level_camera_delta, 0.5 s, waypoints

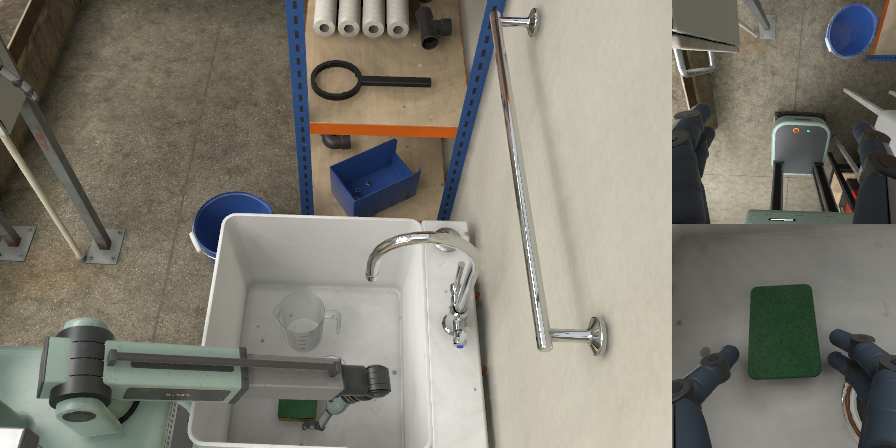R -68 1576 519, -64 76 3, 4 -1 100, 84, tips 0 -51 145, 12 49 147, -12 49 147. L -774 1072 1080, 0 100 0, 100 0 -4, 126, tips 0 75 145, 12 -74 147, -12 -74 147. Camera 1608, 0 83 56, 100 0 0

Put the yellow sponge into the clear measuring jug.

R500508500500500500487t500510500i500491500m500491500 L499501500
